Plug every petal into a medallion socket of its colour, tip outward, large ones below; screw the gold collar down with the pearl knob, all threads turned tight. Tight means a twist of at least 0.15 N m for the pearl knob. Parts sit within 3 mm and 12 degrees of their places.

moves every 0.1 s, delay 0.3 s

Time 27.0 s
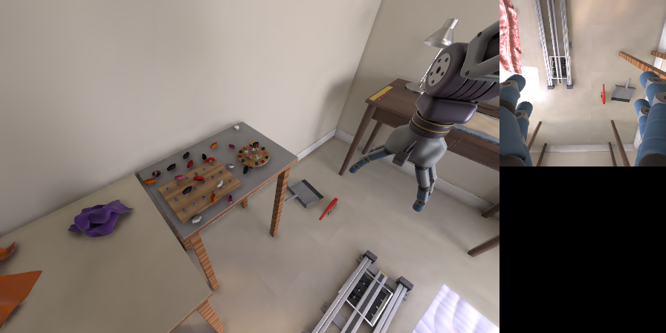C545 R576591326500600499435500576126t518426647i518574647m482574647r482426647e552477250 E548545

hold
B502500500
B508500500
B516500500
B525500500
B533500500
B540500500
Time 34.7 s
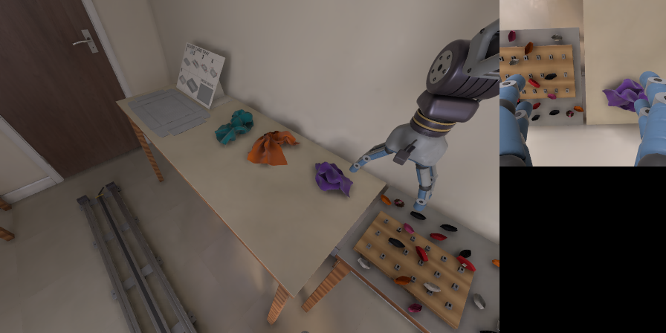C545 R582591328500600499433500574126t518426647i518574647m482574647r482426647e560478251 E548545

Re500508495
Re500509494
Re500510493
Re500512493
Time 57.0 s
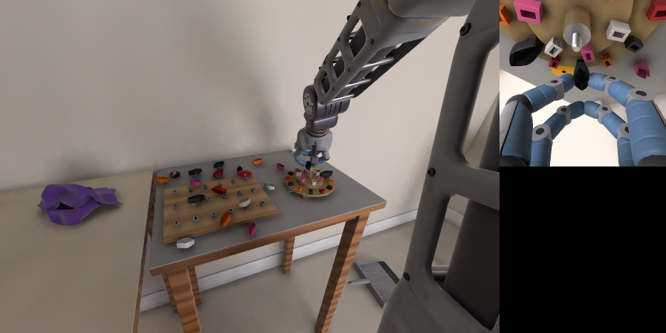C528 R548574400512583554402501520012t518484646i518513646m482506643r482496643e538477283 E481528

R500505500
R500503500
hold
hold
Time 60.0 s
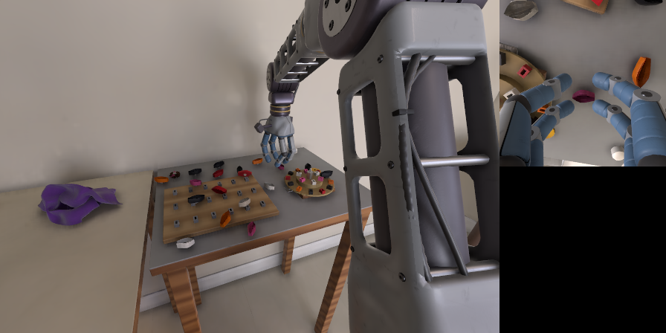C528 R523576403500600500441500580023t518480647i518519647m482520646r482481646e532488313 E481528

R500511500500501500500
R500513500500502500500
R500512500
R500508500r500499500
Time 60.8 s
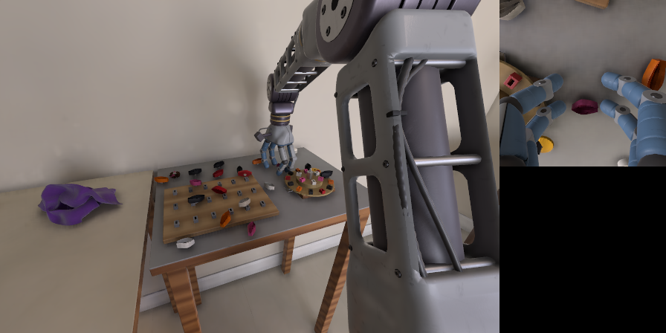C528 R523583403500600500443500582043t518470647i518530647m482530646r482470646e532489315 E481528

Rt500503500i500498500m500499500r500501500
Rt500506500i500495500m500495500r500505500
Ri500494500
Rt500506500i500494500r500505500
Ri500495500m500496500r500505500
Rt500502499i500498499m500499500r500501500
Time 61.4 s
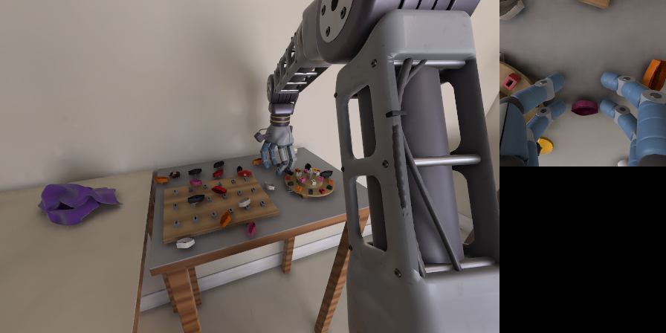C528 R523583403500600500443500582037t518474647i518527647m482527646r482472646e532489315 E481528

Rt500504499i500494499m500494499r500505499
R500498500i500495499
R501490502i500496499r500505499
R502483505500499500500t500498500i500502500m500498500r500503500
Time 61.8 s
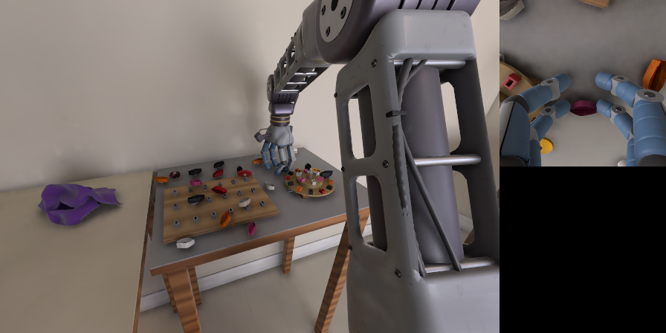C528 R523583403500600500443500582027t518479646i518522646m482524646r482476647e532489315 E481528

R507488516t500497501i500503501
R511499526500498500500m500497500
R510509521m500496500r500504500
R505513510
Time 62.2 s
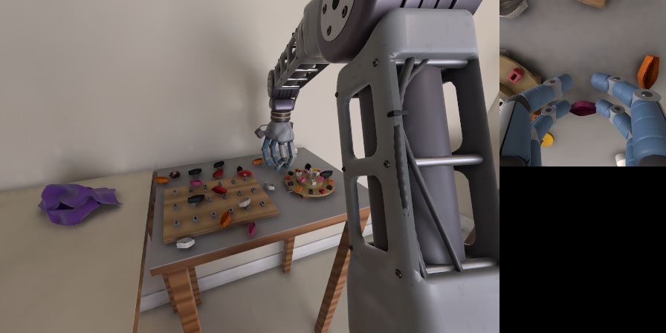C528 R524578407500600500442500582024t518480646i518519646m482524647r482477647e532490316 E481528

R501511503m500495500r500505500
R500507501m500495499r500505499
R500503500
Rm500494498r500506498
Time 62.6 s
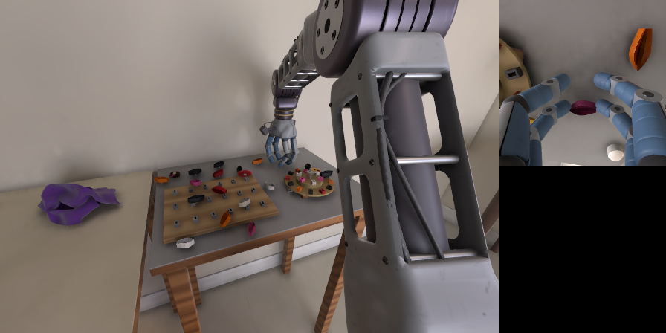C528 R527582412500600500441500581026t518479647i518521647m482523647r482477648e533494322 E481528

hold
Rm500494498
Rt500499500i500502500m500495498r500504498
R500501500t500495500i500505500m500499499r500501498
Rt500492500i500508500m500503499r500496499
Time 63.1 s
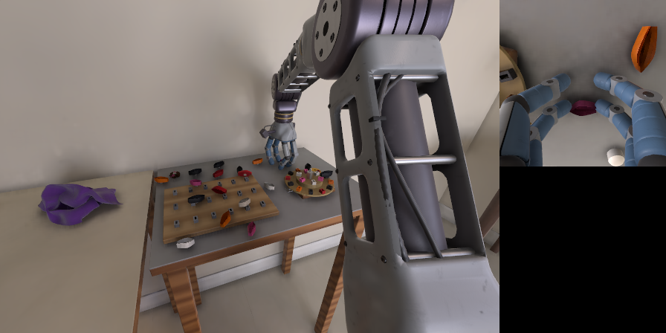C528 R527583412500600500441500581027t518478647i518522647m482523647r482477647e533494322 E481528

Rt500493500i500508500m500505499r500494499
Ri500505500m500505499r500494500
Rm500505500
R500498500m500503501
R499488500r500499501
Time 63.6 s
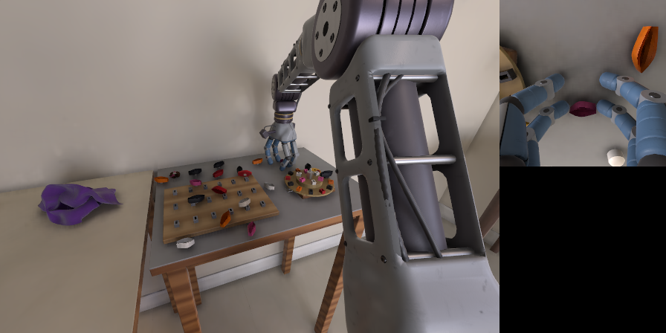C528 R527583412500600500441500581042t518471647i518529647m482527646r482472646e533494322 E481528

R496478502
R483477508500501500500
R469484515500502500500
R465494517500503500500
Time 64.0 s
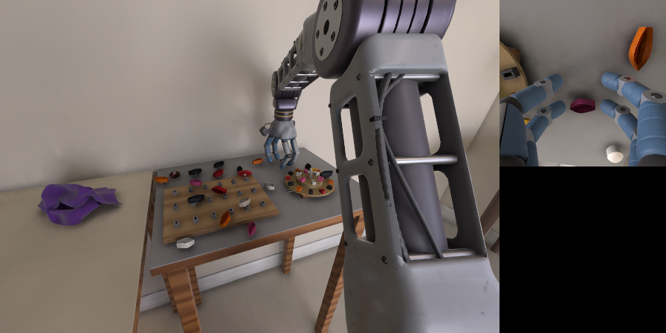C528 R526577413500600500441500581043t518470647i518530647m482530647r482470647e533493321 E481528

R470501514
R482502508500501500500
hold
hold
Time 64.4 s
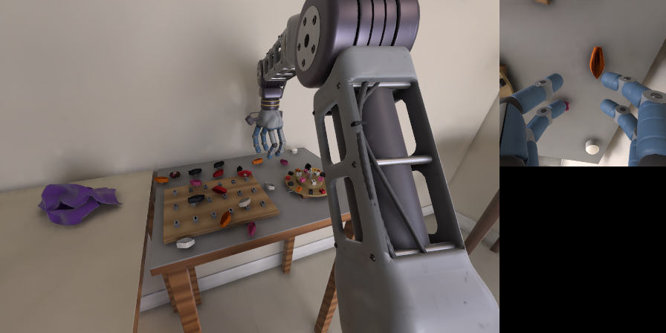C528 R513575419500600500444500583043t518470647i518530647m482530647r482470647e527498327 E481528

R500501500
Rt500501500i500499500r500501500
R500504500t500505500i500496500m500496500r500504500
R500508501t500506500i500495500m500495500r500505500
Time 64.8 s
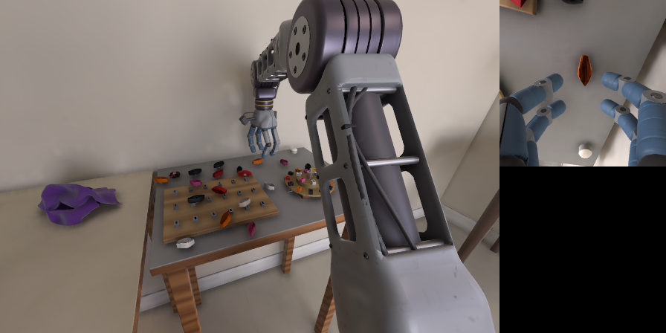C528 R512575420500600500444500583043t518470647i518530647m482530647r482470647e526499327 E481528

R500513501t500506500i500495500m500495500r500505500
R500514501i500495500m500495500r500505500
R500512501t500504499i500494499m500494499r500506499
R500510501t500501500i500498500m500499500r500502500
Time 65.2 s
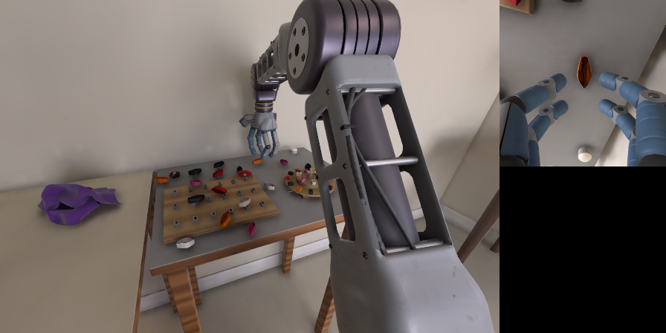C528 R512578420500600500444500583033t518476647i518525647m482526647r482475647e526499328 E481528

R500506500m500499500
hold
R500500500
hold
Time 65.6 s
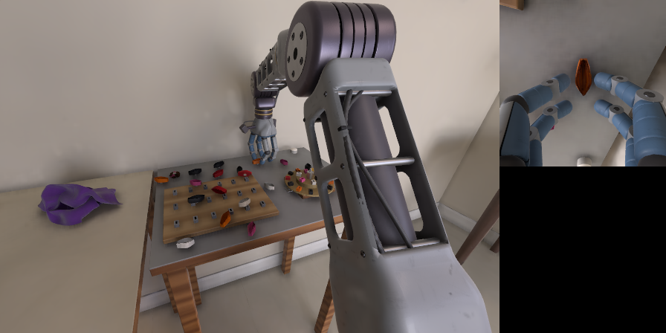C528 R512582420500600500444500583027t518478647i518522647m482522646r482478647e526500329 E481528

Rt500501500i500499500r500501500
Rt500505500i500496500m500496500r500504500
Rt500506500i500495500m500495500r500505500
Rt500506500i500495500m500495500r500505500
Rt500506500i500495500m500495500r500505500
Rt500506500i500495500m500495500r500505500
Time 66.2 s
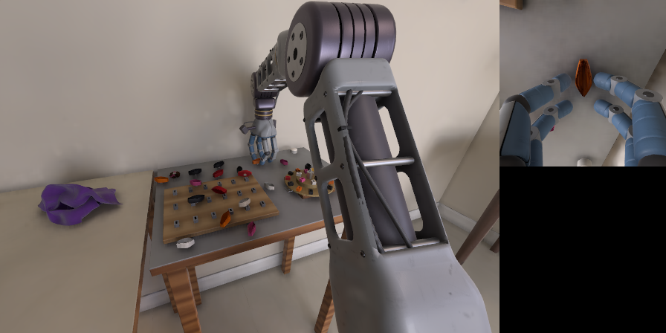C528 R512583420500600500444500583019t518483647i518518647m482519647r482482647e526500329 E481528

Rt500500499i500500499m500495500r500505500
R501493500500499500500i500500499m500495500r500505500
R502483499500498500500t500504498i500495498m500498499r500502499
R509477495500489500500t500515495i500482493m500486493r500514493
